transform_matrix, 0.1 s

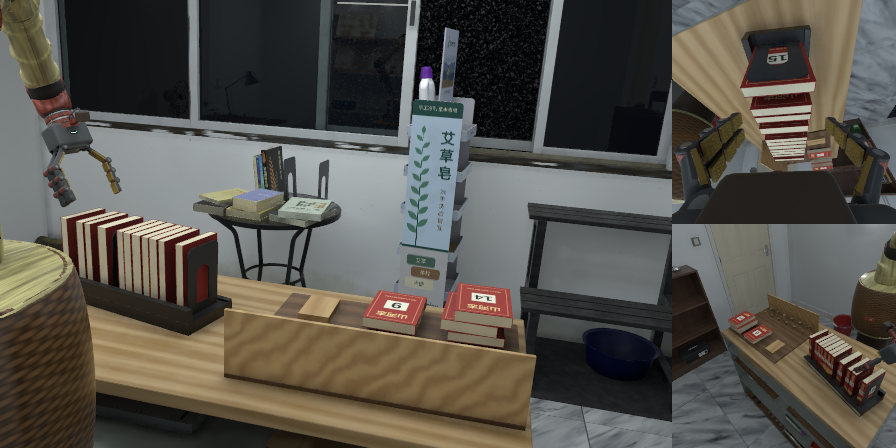R 684 172 229, -17 -49 -86, 94 -34 1, 124. Base. Camera -595 -602 588, 95 15 -27, 17 -98 5
matrix: 0.293 0.941 -0.170 0.684 0.805 -0.339 -0.488 0.172 -0.516 0.006 -0.856 0.229; gripper: 0.124
base: 0.000 0.000 0.000

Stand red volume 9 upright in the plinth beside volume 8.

matrix: 0.377 0.908 -0.186 0.675 0.818 -0.420 -0.394 0.122 -0.435 -0.003 -0.900 0.242
